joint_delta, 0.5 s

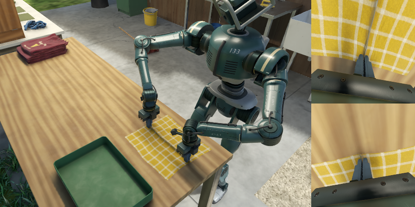R joints 87 33 -120 95 -97 59 -25, 450 -162 13, 1 -1 -100, -100 0 -1, 2. L joints 65 33 -89 93 68 -79 -29, 453 136 13, 1 0 -100, -100 0 -1, 2. Torso joints 424. Base. Camera 1027 591 926, -50 -60 -62, -77 64 0

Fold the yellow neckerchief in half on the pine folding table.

R516507506514508515496498 L510507507516508485505498 B500500500
